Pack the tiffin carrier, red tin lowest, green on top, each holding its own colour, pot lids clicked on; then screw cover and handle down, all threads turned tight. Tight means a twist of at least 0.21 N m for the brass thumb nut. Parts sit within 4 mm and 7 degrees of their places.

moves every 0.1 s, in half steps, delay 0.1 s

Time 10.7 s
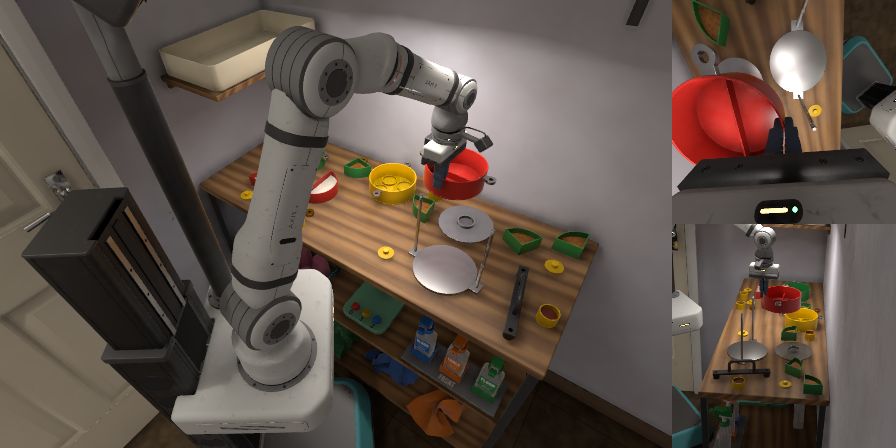C544 R555646430499600500432500427003e490552375

R562466472501502498500
R543476482
R524484489
R513490495
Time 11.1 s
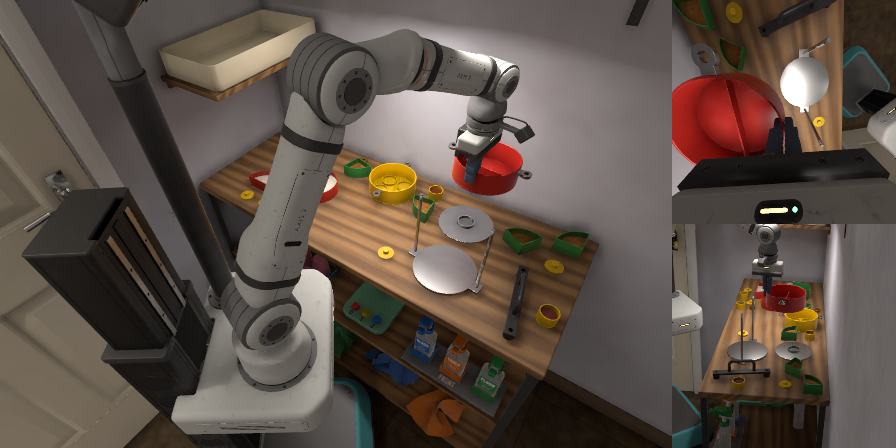C544 R567640425499600500431500428003e493553374

R506494496
hold
R500500500
hold
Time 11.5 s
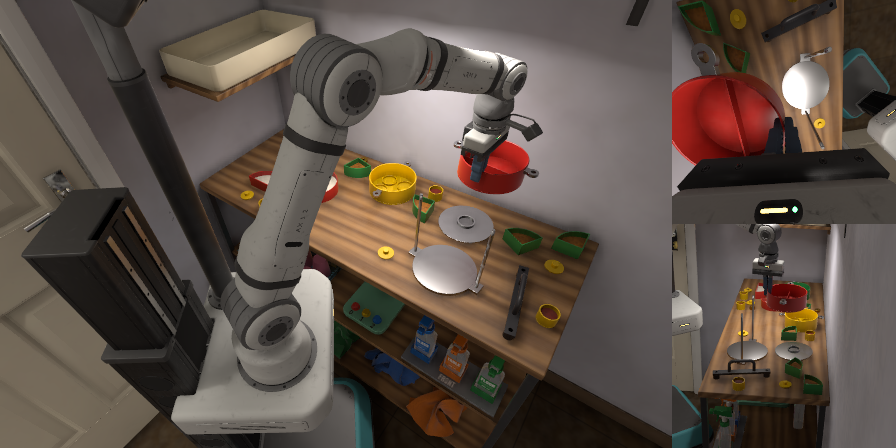C544 R569639424500600500431500428003e494553374

R496500498
R487502486
R470506469
R446512444
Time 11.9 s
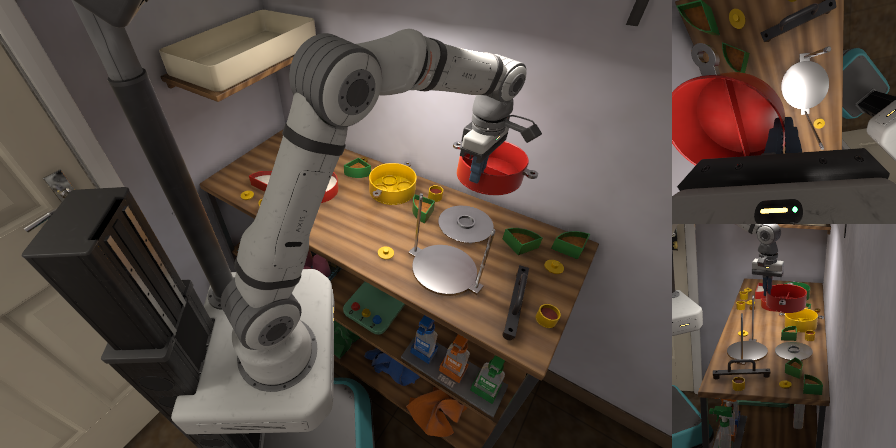C544 R567639422500600500431500428003e492552372

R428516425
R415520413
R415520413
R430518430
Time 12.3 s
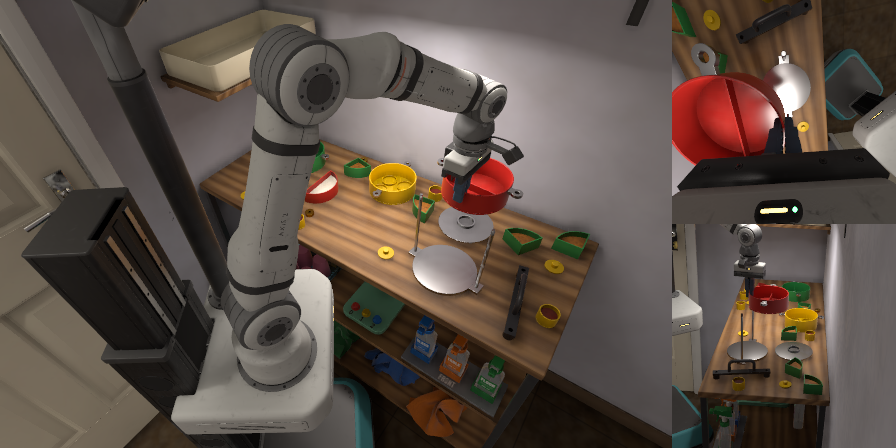C544 R554643409500600500431500428003e482546364

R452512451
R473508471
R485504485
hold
